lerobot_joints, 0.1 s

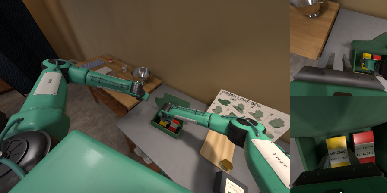R joints 70 4 -108 73 62 -65 89, 598 57 40, 20 -3 -98, -16 -99 0, 57. L joints 91 53 -113 118 43 -60 72, 607 253 237, 57 0 -82, -13 -99 -9, 26. Torso joints 841. Base. Head 24 45. Camera 131 36 774, 64 29 -71, 41 -91 0
{"right_j1.pos": 70.0, "right_j2.pos": 4.1, "right_j3.pos": -107.8, "right_j4.pos": 72.6, "right_j5.pos": 62.4, "right_j6.pos": -65.5, "right_j7.pos": 89.1, "right_grip.pos": 52, "left_j1.pos": 91.0, "left_j2.pos": 53.3, "left_j3.pos": -112.6, "left_j4.pos": 117.5, "left_j5.pos": 43.3, "left_j6.pos": -60.3, "left_j7.pos": 72.2, "left_grip.pos": 23, "t1.pos": 841.0, "forward.pos": 0.0, "left.pos": 0.0, "turn_left.pos": 0.0, "pan.pos": 24.0, "tilt.pos": 45.0}

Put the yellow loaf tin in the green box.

{"right_j1.pos": 69.3, "right_j2.pos": 5.3, "right_j3.pos": -108.1, "right_j4.pos": 73.3, "right_j5.pos": 61.4, "right_j6.pos": -64.6, "right_j7.pos": 89.2, "right_grip.pos": 49, "left_j1.pos": 91.0, "left_j2.pos": 53.3, "left_j3.pos": -112.6, "left_j4.pos": 117.5, "left_j5.pos": 43.3, "left_j6.pos": -60.3, "left_j7.pos": 72.2, "left_grip.pos": 23, "t1.pos": 841.1, "forward.pos": 0.0, "left.pos": 0.1, "turn_left.pos": 0.0, "pan.pos": 24.0, "tilt.pos": 45.0}
